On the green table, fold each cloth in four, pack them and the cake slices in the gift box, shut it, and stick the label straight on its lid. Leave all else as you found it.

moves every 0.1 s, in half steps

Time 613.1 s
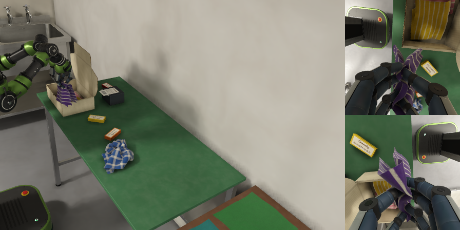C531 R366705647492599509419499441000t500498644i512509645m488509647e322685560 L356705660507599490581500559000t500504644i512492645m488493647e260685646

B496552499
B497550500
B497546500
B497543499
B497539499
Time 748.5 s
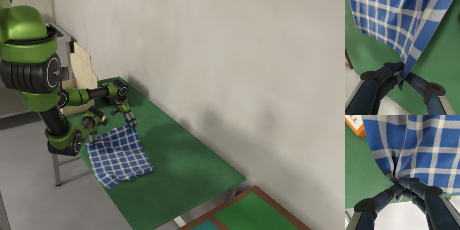C531 R416753583500600508551507414000t500491645i512503647m488505647e417677481 L466742611547582468456553573000t500502645i512495647m488497647e382675561

R513458467511504503500 L513454469511506503500
R516466464510504505500 L517458463510504502500
R517470463508504503500 L518462457510504502500
R517472460508504503500 L518466454508502503500
R517474460508504503500 L519468453508502503500
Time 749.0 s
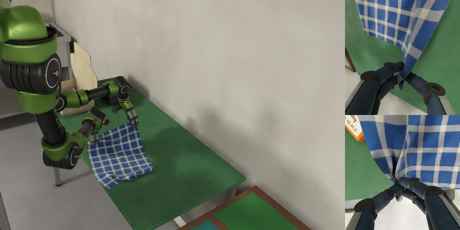C531 R419747576497599514548513414000t500491645i512503647m488505647e417682468 L469734604544585472457547577000t500502645i512495647m488497647e381677556

R516476458510504505500 L521474451511504503500
R518478457511506506500 L522476450513504502500
R519480456511506506500 L524480449514504503500
R519480456513506505500 L524482446514504503500
R519482456513504505500 L524484446514504503500
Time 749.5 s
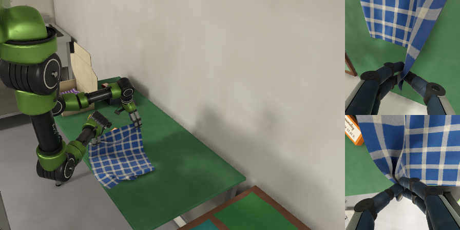C531 R423742568494597522544522413000t500491645i512503647m488505647e416684456 L474730594542589479458539582000t500502645i512495647m488497647e382678550

R518486457510504505500 L522486447514504503500
R519490458510504505500 L522488447514504503500
R518492457511504506500 L522492447514504503500
R518498457513504505500 L524500446514502503500
R516504458513502505500 L524506446515502505500
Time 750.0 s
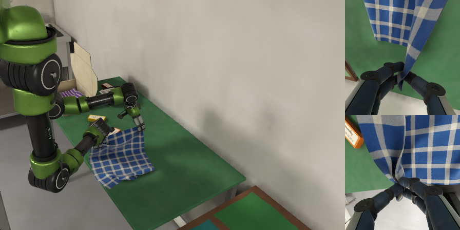C531 R428740558491595531541532414000t500491645i512503647m488505647e414685444 L480728582538592488459528587000t500502645i512495647m488497647e384678546

R516512461513502505500 L521516449514500506500
R516516464510500505500 L521522451514500506500
R513520467510500505500 L519528456513500505500
R513522469510500505500 L520530457514500503500
R511524468510500505500 L519534458514500503500
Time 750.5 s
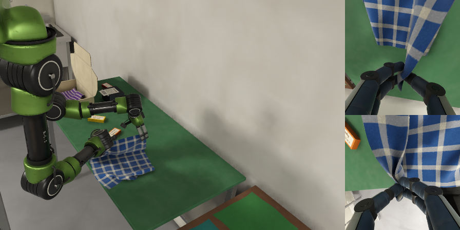C531 R431743552488592538539539417000t500491645i512503647m488505647e411685437 L484733574535594497458518589000t500502645i512495647m488497647e387677541

R511524468510500505500 L518534457514500503500
R511524471510500505500 L516534458513500505500
R511526471510500505500 L517534460511500503500
R510526472510500505500 L517536460510500505500
R511526474510500505500 L516538461508500503500
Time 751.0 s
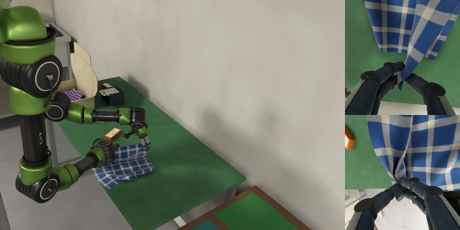C531 R434749545484588544538547420000t500491645i512503647m488505647e409684434 L488741565532595505458509590000t500502645i512495647m488497647e392675538

R510526475510500505500 L514538462510500505500
R510526475508500503500 L513538464508500503500
R508522479507500502500 L511532471508500503500
R505518485507500502500 L507526478
L503514486504500502500
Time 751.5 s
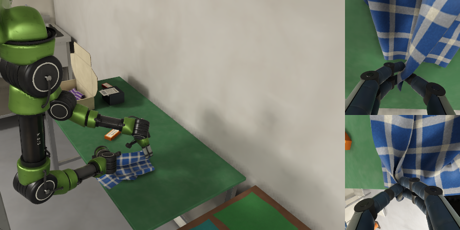C531 R436754541482585550536553423000t500491645i512503647m488505647e407684433 L491749558529595511457502590000t500502645i512495647m488497647e399671534

R499504496
hold
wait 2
L499500499
R500500497499500499500 L502502496
R505502493496500498500 L506504489499500499500
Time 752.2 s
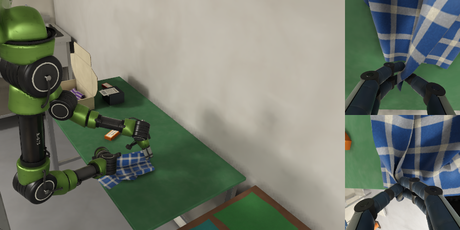C531 R436754540482585550536553423000t500491645i512503647m488505647e407684433 L492750557529595512457502590000t500502645i512495647m488497647e400670534

R508504488492500497500 L511508482496500498500
R509506483490500495500 L512514475493500498500
R512506481489500494500 L513516472492500497500
R511508479489500494500 L514518471492500497500
R514508479486500494500 L513518469492500497500
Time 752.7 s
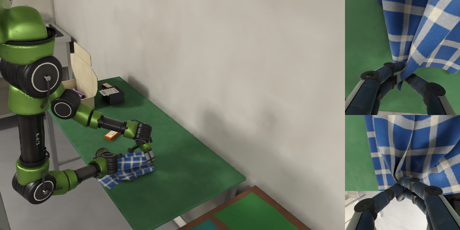C531 R438756537484588545538548421000t500491645i512503647m488505647e406684433 L494752553530595508457506590000t500502645i512495647m488497647e404668533

R512510478486500494500 L513520469492500497500
R512510478485500495500 L511520471490500495500
R509510478485500495500 L510522475490500495500
R507508480486500497500 L508520479492500494500
R504506483489500497500 L506514483493500495500
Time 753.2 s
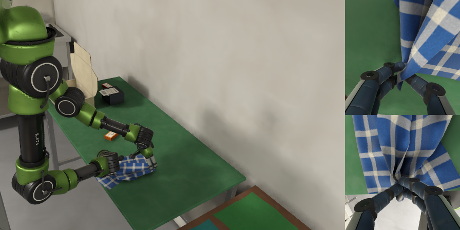C531 R441758532488593535539537416000t500491645i512503647m488505647e406684433 L498757547533594502458513590000t500502645i512495647m488497647e409664532

L501510489
R499502496
hold
hold
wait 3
L497496503
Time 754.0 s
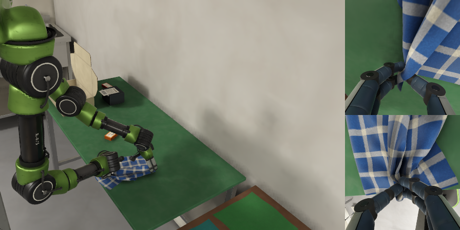C531 R442759531488594532540534415000t500491645i512503647m488505647e406684433 L498759545534594500458515589000t500502645i512495647m488497647e410663532

hold
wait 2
Rt500528483 Lt500473482
Rt500519489i500486492m500487492 Lt500483489i500514492m500513492
Rt500500497i500505498m500504498 Lt500505498i500496498m500494498
Rt500486500i500519499m500516499 Lt500518500i500485499m500482499
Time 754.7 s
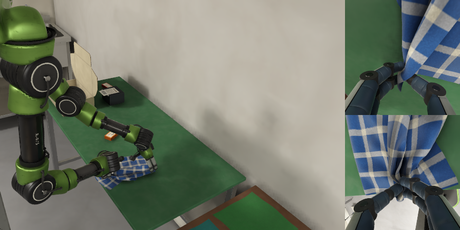C531 R442759531488594532540534415000t500491645i512503647m488506647e406684433 L498759546534594500458515589000t500502645i512495647m488497647e410664532

Rt500484501i500521500m500518500 Lt500521501i500482500m500479500
Rt500484502i500518501m500515501 Lt500520502i500483501m500482501
Rt500494501i500508501m500507501 Lt500509501i500492501m500492501
Ri500502500
Lm500501500
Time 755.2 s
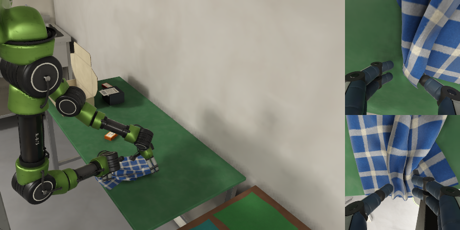C531 R442759531488594532540534415032t500475646i512524647m488524647e406684433 L498759546534594500458515589032t500525646i512476647m488476646e410664532

Ri500499500m500499500 Lt500499500
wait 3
R499500499497500497500 L497500497497500500500
R502500493493500495500 L500500494493500498500
R503500486487498495500 L502500490490502498500
R507498480483498494500 L503500489486502497500
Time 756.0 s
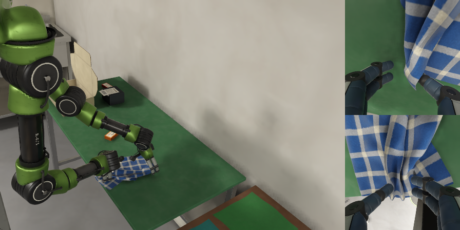C531 R442759530490595529540530414031t500476646i512523647m488523647e406684432 L499759545535594497458518589030t500524646i512476647m488477646e410664532

R509498478480498493500 L503500486486502497500
R510498475480500493500 L503500486485500495500
R511498474482500492500 L505498485485500495500
R510498472482500492500 L505498485485500495500
R510498472483500494500 L502500485486500497500
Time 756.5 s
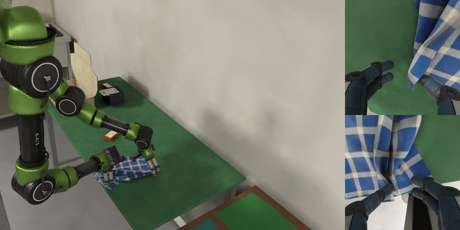C531 R445759524495599515542515411031t500476646i512523647m488523647e406684432 L500759541538592486459530586030t500524646i512476647m488477646e409664533

R510498472486500494500 L502500485487500495500
R513498472487500495500 L503498486487500495500
R513498472489500497500 L503498486489500494500
R511498471489500497500 L505496487489500494500
R510498472490500498500 L503498486489500494500
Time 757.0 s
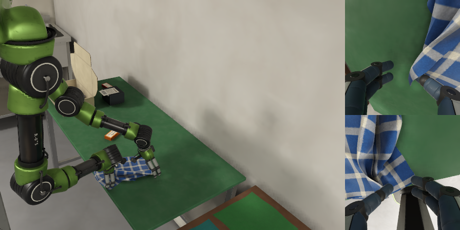C531 R448759518498600507543507410031t500476646i512523647m488523647e405684432 L501759538541589479460538584030t500524646i512476647m488477646e408665534

R510498472492500497500 L505496487490500495500
R511498474492500497500 L503498489490500495500
R509498478492498497500 L502496490492500497500
R508500482 L500498492
R503500489496500498500 L500498494496502498500
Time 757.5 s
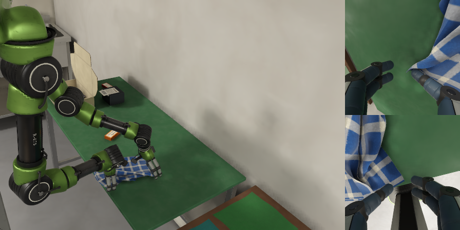C531 R451759512500600501543501410031t500476646i512523647m488523647e404684431 L503759535543586473461544581030t500524646i512476647m488477646e407666535

hold
L499498499499500499500
hold
hold
hold
R499484501t500496500i500505500m500505500 L499484501501502501500t500505500i500496500m500495500
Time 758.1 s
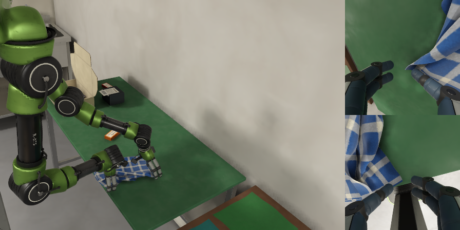C531 R451759512500600500543500410031t500475646i512523647m488523647e404684431 L503759535543586472462545581031t500524646i512476647m488477646e407666535

R497470503504500502500t500488500i500513500m500513500 L500468503503504506500t500513500i500488500m500488500
R494452508508500503500i500512500m500512500 L501450510504506510500t500512500m500488500
R491444517513502505500 L499440520506508516500
R483450535514502506500 L490446536508510517500
R474464551513504505500 L478460553509508516500
